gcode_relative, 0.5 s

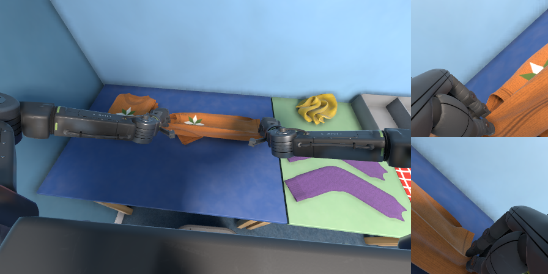R 520 -185 855, 25 -1 -97, 97 -3 25, 0, tips 12 32 104, 18 41 105, 3 41 105, -10 38 102, -23 40 92. L 534 195 855, 25 -1 -97, -97 3 -25, 0, tips 13 -30 105, 18 -42 106, 3 -41 106, -11 -38 102, -24 -40 92. Base. Head 4 57. Camera 123 6 1411, 54 4 -84, 8 -100 0

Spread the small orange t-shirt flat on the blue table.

T1 G91 G1 X-19.1 Y1.1 Z-15.9 A0.1 B-2.4 C0.0 S0.0
T2 G91 G1 X-18.3 Y0.4 Z-16.0 A-0.4 B-2.3 C0.1 S0.0
